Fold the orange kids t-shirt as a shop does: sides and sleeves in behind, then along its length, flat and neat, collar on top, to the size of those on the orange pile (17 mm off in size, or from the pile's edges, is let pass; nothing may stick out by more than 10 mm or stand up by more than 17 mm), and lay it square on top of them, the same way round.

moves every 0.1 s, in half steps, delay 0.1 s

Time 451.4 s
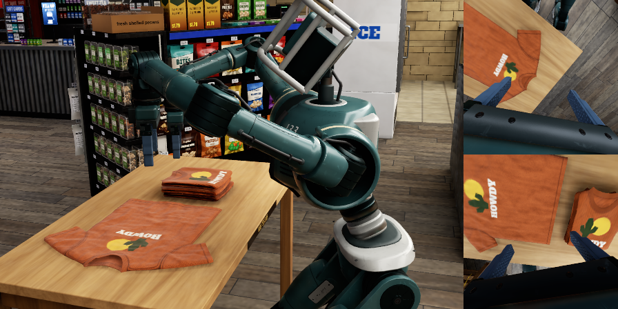C517 R456617656500600501494499600110e518548696 L451594562500600500506500400110e491552500

hold
B501500495
B503500482
B507500466
B510500451
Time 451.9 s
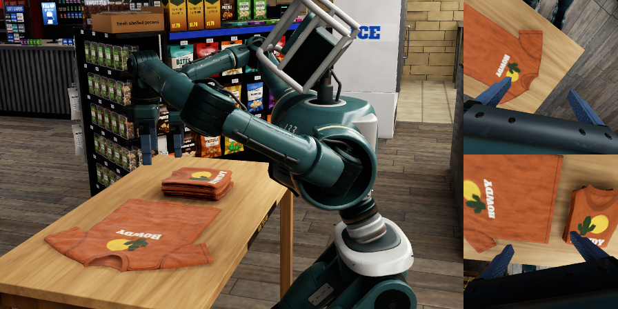C517 R458617659500600501498499600110e520548697 L449594566500600500503500400110e489552502

B512499440
B512499435
B512499436
B511499441
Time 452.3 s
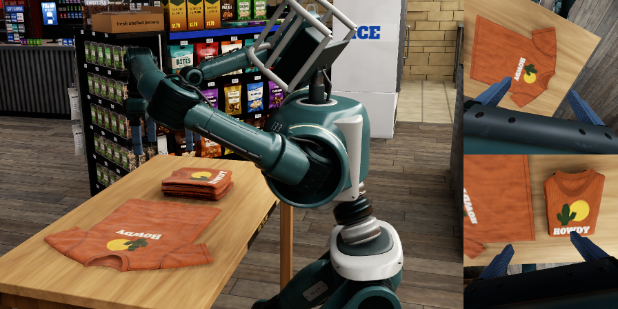C517 R469617678500600500517500599110e536548703 L443594588500600500484500401110e471552516

B510500450
B507500464
B503500481
hold
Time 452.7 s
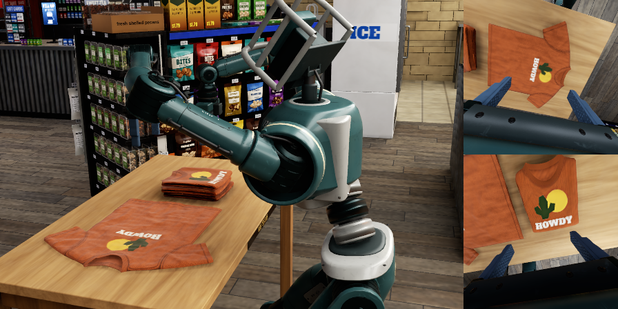C517 R479617690500600500530500595110e551548706 L441594604500600499471500404110e458552532

hold
hold
hold
hold
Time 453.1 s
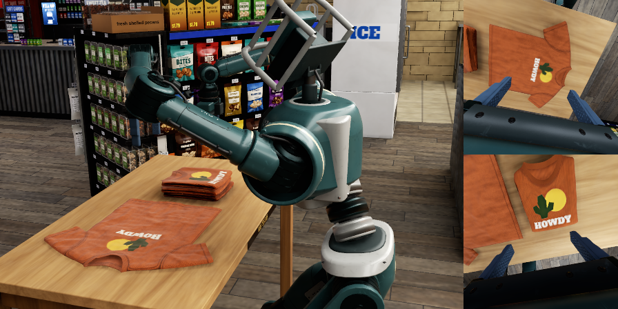C517 R479617690500600501530499595110e551548706 L441594604500600500471500404110e457552532

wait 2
R501500502
R500498507500502503500
R504496515
R507496522498504504500e518504504
R507496530499504506500e526504505
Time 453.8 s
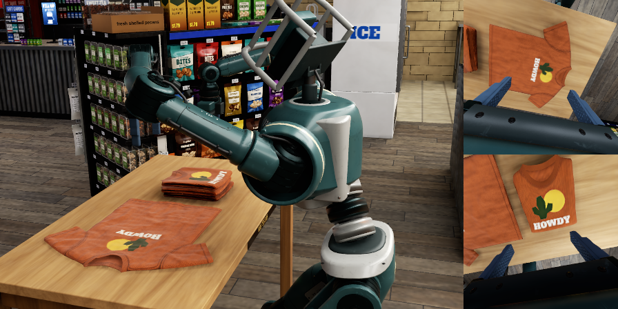C517 R480616691499600500531500595110e553549706 L441594604500600500471500404110e457552532

R509494536499506508500e533510508
R511494542497506510500e537514509
R514496545496506511500e543520510
R516498548496508511500e543524510
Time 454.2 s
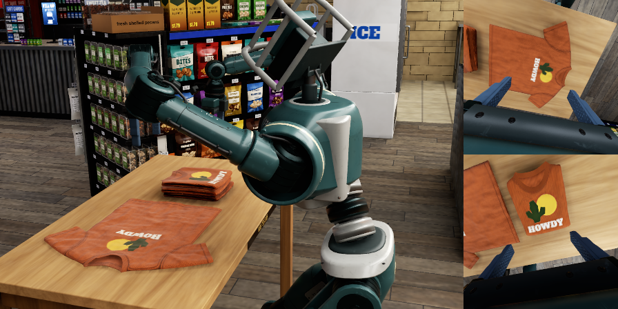C517 R482615700493600499535504594110e560551708 L441594604500600500471500404110e457552532

R518502547494508512500e546530511
R518506547494506515500e547536512
R517512545494504515500e545546513
R516520541491502514500e541550511
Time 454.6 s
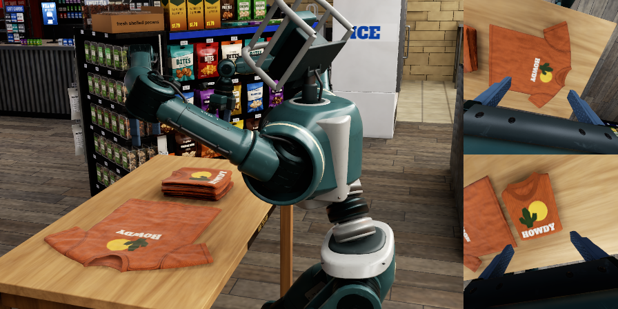C517 R486615710483598495539512591110e570558711 L441594604500600500471500404110e457552532

R511526534489500516500e536554511
R504530525489498516500
R496536515489496516500
R488542507489492516500e511572512
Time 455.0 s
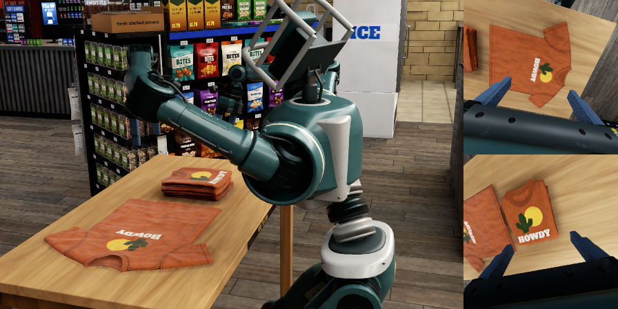C517 R488621718471595487537524590110e578571713 L441594604500600500471500404110e457552532

R475544494489488518500e500582513
R464544482489484518500e484576512
R452542469490480517500e473572510
R441540459495478516500e459568509
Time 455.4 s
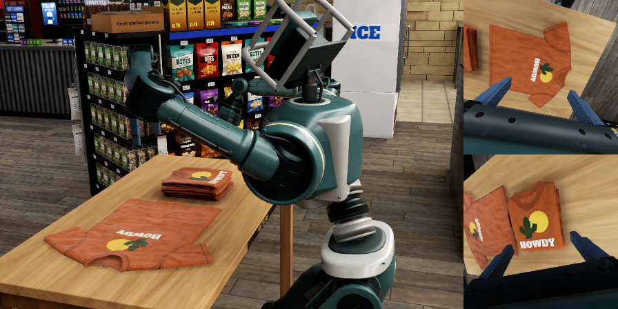C517 R483631717460588475524536590110e578587716 L441594604500600500471500404110e457552532

R433532448496474518500e449558506
R426522435499470518500e440552503
R422514426500468517500e433542501
R420506420505466516500e422528499
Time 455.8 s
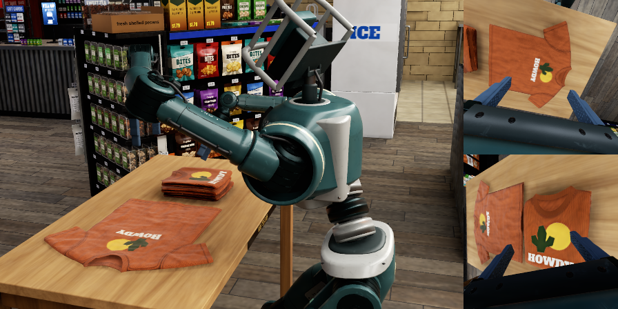C517 R471638708456582465504541591110e567601717 L441594604500600500471500404110e457552532

R423500418509462516500e419516496
R433498418511462512500e417504493
R449500426514464505500e420492490
R466502438516466495500e423484488
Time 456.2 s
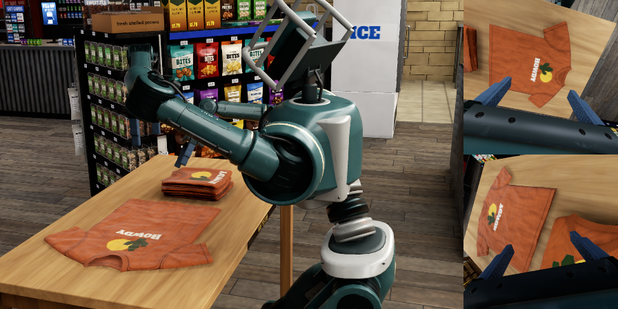C517 R452639688459579455471535589110e549605716 L441594604500600500471500404110e457552532

R478504451520466490500e426476485
R484500462523468488500e432468483
R488496471525472486500e436462481
R490492480526474488500e446458481
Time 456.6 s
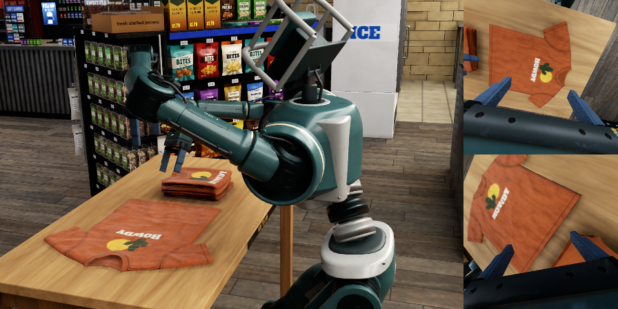C517 R446639676475588459450524583110e532600713 L441594604500600500471500404110e457552532

R490488487527476490500e449458479
R491484494526478491500e454456479
R493482500526482491500e462454479 Le500500500
R494480505524486492500e470458480
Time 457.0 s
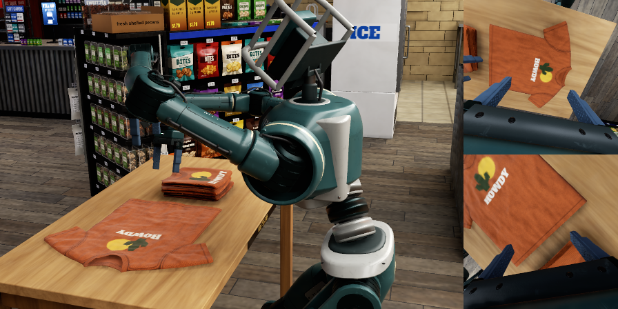C517 R444637673490596474436513576110e521590708 L441594604500600500471500404110e457551532

R495478506522488493500e476458481
R497480510521490494500e476462481
R497480510518492494500e482470483
R497484510515494496500e488476487
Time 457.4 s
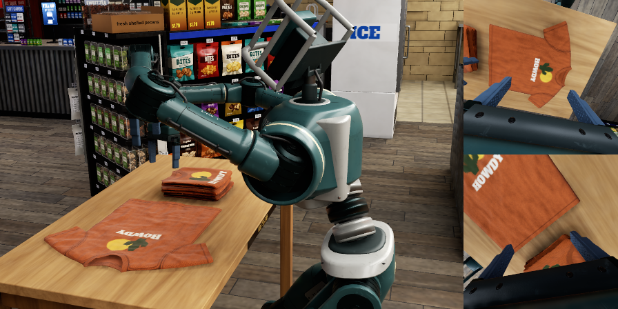C517 R442632674497600491429504571110e515581704 L441594604500600500471500404110e457552532

R498486507510496497500e493482490
R499490506506498498500e495486494
R500496503504498499500
hold
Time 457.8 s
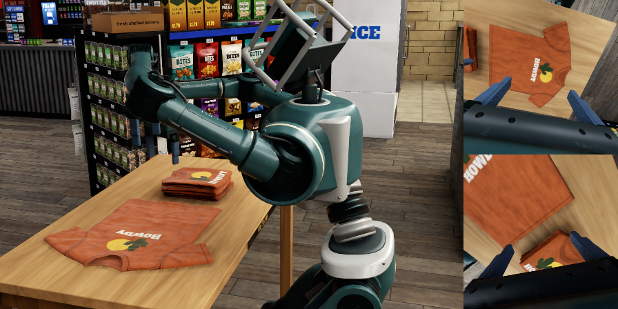C517 R442629676500600499427500569110e513577701 L441594604500600500471500404110e457552532

hold
R497504500500498500496 L493508498500494500496
R496508501500498500492 L488518494500488500492
R493512500500496500500 L482524493500484500500
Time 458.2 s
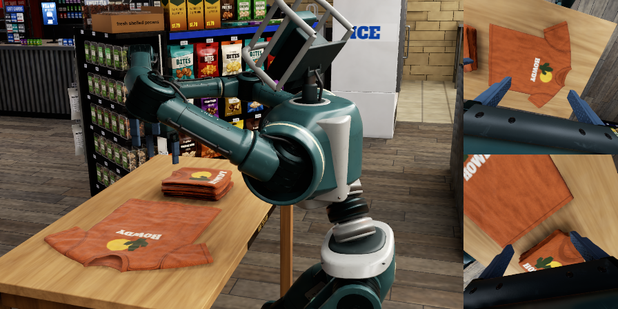C517 R442629676500600500426500568108e512577701 L441594604500600500472500404108e457552532

R493514500500494500496 L481526492500482500496
R493514500500494500500 L478530491500480500500
R492516499500494500496 L476534491500478500496
R490520500500494500500 L474538489500474500500
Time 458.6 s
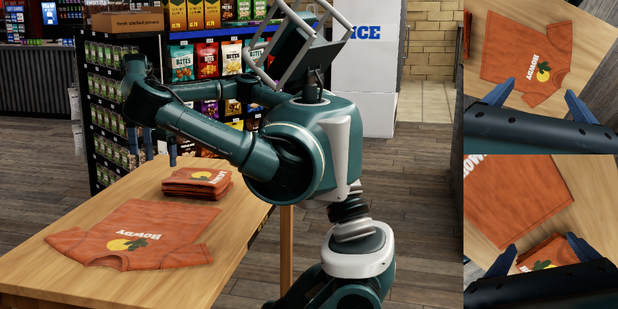C517 R440632676500600500424500565098e511578700 L437600602500600500486500401098e456554531

R490520500500494500496 L472540489500472500496
R490520500500492500500 L470544487500472500500
R488522501500490500496 L468546487500470500496
R488524501500490500500 L465548486501468502500
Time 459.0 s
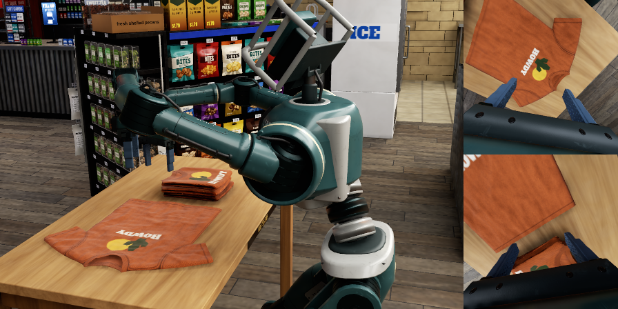C517 R438636676500600500421500561090e509580699 L431609600501600499506499400090e454559529

R487524500500492500496 L465550486501468502496
R487524500500492500500 L465550486500466500500
R486526501498490501496 L464552485500464500496e493518500
R486526501498490501500 L464554485500464500500e494518499
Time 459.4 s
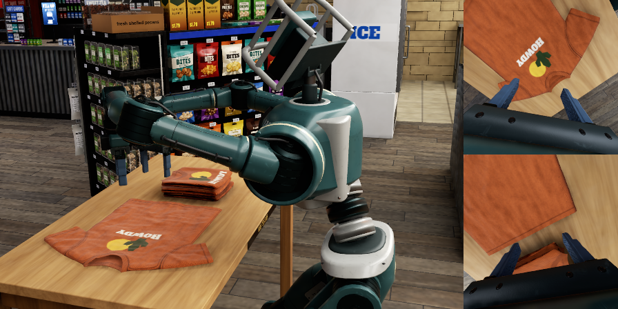C517 R435642676500600500416500555082e507583698 L423621597500600500532500405082e452564528

R487526500500490500496 L464552485500464500496
R486524501500490500500 L462552483500466500500
R486524501500490500496 L464552485501466502496
R488526501500490500500 L464552485500466500500
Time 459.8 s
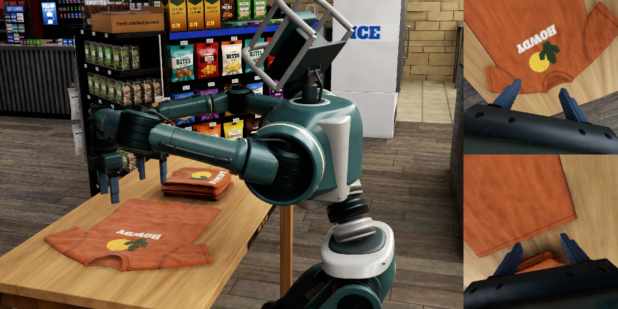C517 R432647676500600499412500548074e504587695 L415632593501600500556499417074e450569528

R487524500501490502496 L465550486500466500496
R487524500501492502500 L466550488500468500500
R488522501500492500496 L468548487501470502496
R488520501500492500500 L470544487501470502500
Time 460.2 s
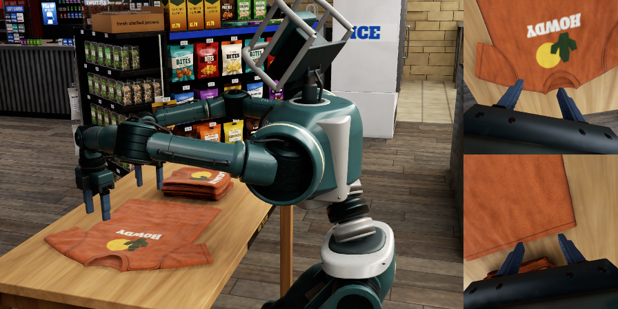C517 R429653676500600500409500542066e502590693 L407644590501600500576499435066e449575530

R490520500500492500496e489504488 L472540489500472500496
R490520500500492500500 L473538490500476500500
R490516500500494500496 L476534491500476500496
R493516500500494500500 L478532491500478500500
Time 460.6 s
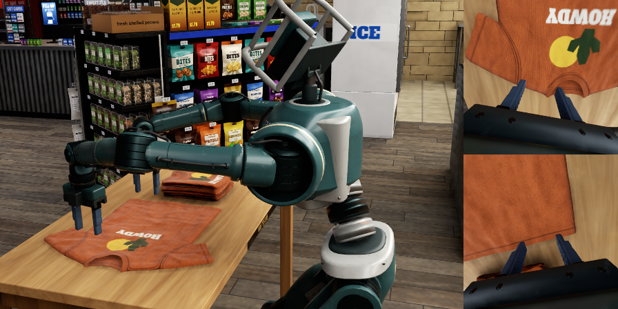C517 R427657676500600500407500536058e500591690 L400653587501600500588500452058e448581532

R491512502500494500496 L480528493500482500496
R493512500500496500500 L482524493501484502500
R494510499500496500500 L487520492501488502500
L492510496498492501500
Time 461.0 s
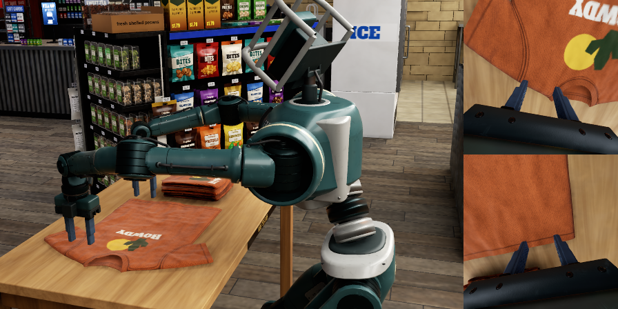C517 R425661677500600499405501532050e498593688 L396660586500600500594500466050e447586534

hold
L501500502500500500500
L500500500
R500500500
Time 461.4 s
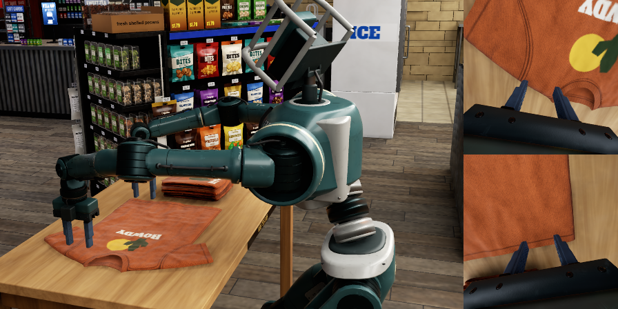C517 R425661677500600499405501531050e498594688 L395661585500600500595500470050e447587535

R501506502 L500506500
R501510502 L501510502
R501514504 L503514500
R501516504 L502516499
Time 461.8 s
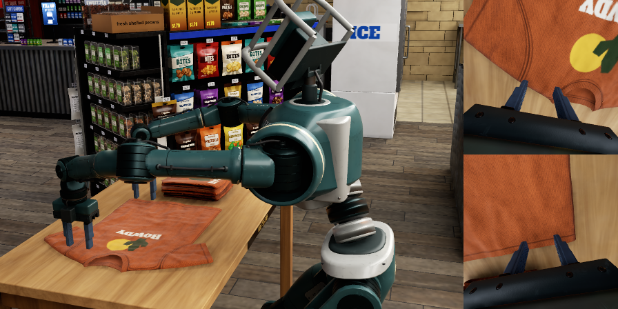C517 R425662677500600499405501531050e498594688 L395662585500600500595500469050e447587535

R501516502 L502516499
R501512502 L501512502
R501506502
hold
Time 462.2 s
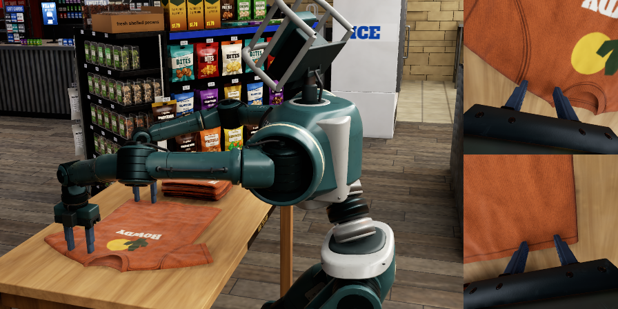C517 R425665677500600499405501531050e498596688 L396666585500600500595500469050e447589535

hold
hold
R500504500 L500504500
R500506500 L500506500
R500508500 L500508500
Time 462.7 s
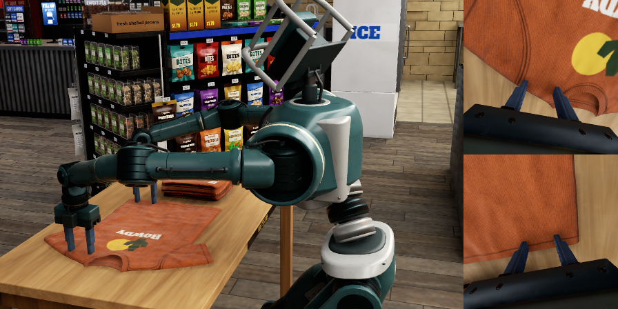C517 R425666678500600500405501531050e498596688 L396666585500600500595500469050e447589535

R500508500 L500508500
R500508500 L500508500
R500508500 L500508500
L500508500
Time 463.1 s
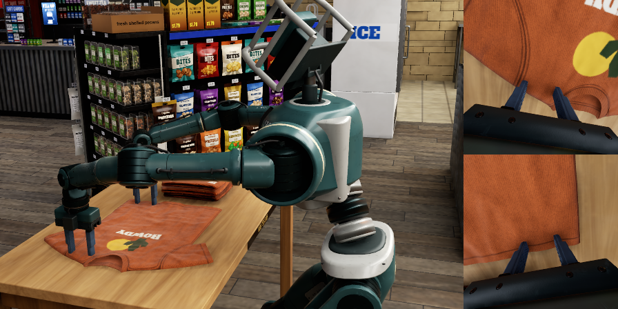C517 R425667678500600500405500531050e498597688 L396668585500600500595500469050e447590536

R500510500 L499508498
L497508500
L498510501
R500508500500500500500 L500512500
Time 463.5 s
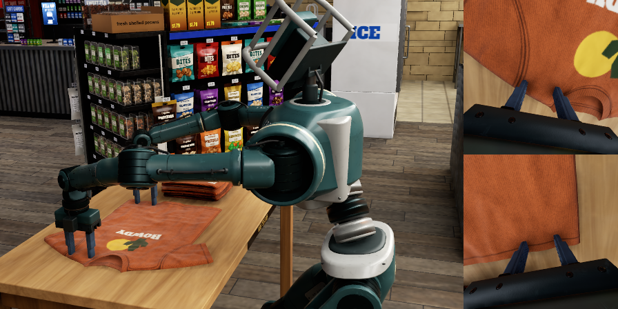C517 R425667678500600500405500531050e498597687 L396669585500600500595500469050e447591536

hold
R500510500
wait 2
R500510500500500500492 L500510500500500500492
hold
R500510500500500500490
R500510500500500500503
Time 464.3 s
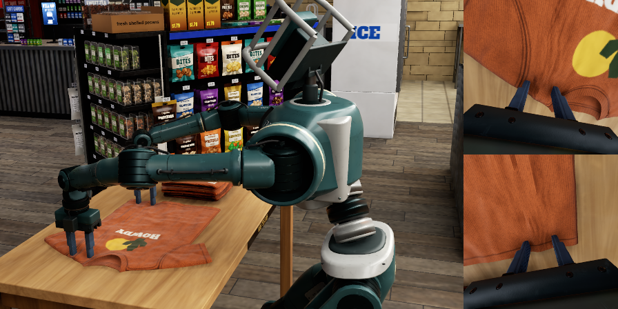C517 R425667677500600500405500531043e498597688 L396669585500600500595500469042e447591536

R500510500500500500505 L499510498500500500497
L499510498500500500497
hold
hold
R501510502499500498492 L500510500500500500493
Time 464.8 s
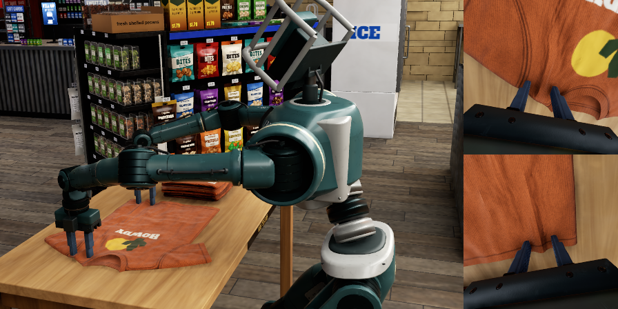C517 R425667677499600500405499531040e498597688 L396669585500600500595500469040e447591536

hold
R500510500
hold
R500510500500500500497 L499510498500500500496
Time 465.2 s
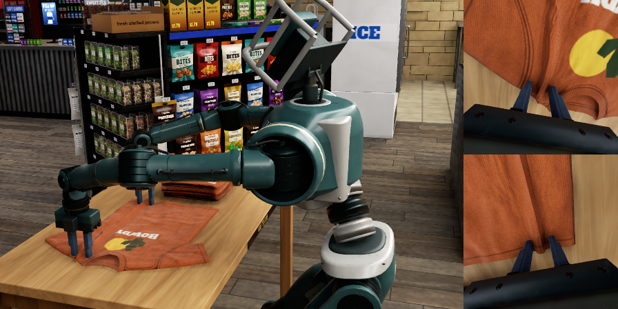C517 R425667677500600499405500531033e498597688 L396669585500600500595500469033e447591536

R500510500500500500497
hold
hold
R500510500500500500493 L499510498500500500493
hold
